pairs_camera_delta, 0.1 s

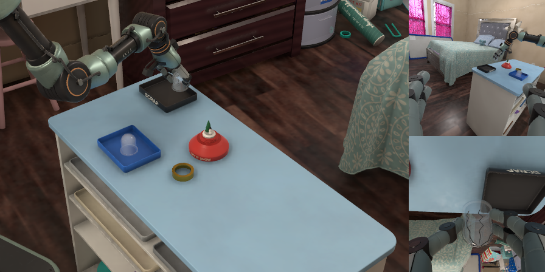R -72 -164 1962, 30 52 80, -72 -43 55, 35, tips 0 -26 145, 12 26 147, -12 26 147. L -752 -427 2119, 99 14 -5, -12 54 -83, 126, tips 0 75 145, 12 -74 147, -12 -74 147. Base. Camera 1201, 1 -79 -62

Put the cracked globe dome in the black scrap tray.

R: position x=-21 y=-18 z=+43 rotation rx=-0.1 ry=-3.7 rz=-2.9 grip=-15 thumb thumb_x=+0 thumb_y=+7 thumb_z=-2 index index_x=+0 index_y=-6 index_z=-1 middle middle_x=+0 middle_y=-5 middle_z=-2 | L: position x=+0 y=+0 z=+0 rotation rx=+0.1 ry=+0.0 rz=+0.0 | base forward=+0 left=+0 turn_left=+0.0
